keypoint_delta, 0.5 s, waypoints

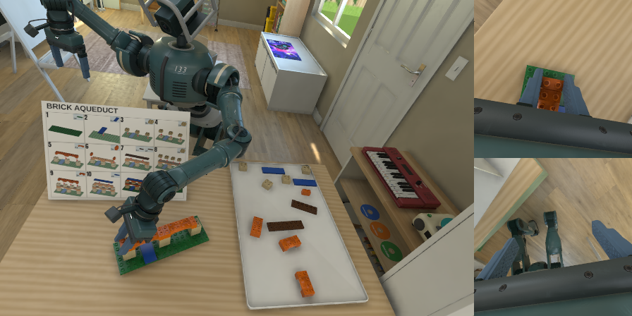R -490 451 856, 0 100 0, -90 0 43, 110. L -190 653 347, -44 86 -26, -50 0 87, 30. Base. Camera 1526, 11 66 74, 99 -17 0

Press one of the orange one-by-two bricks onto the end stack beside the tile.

R500500500 L501509501515502474485502527 B500500500
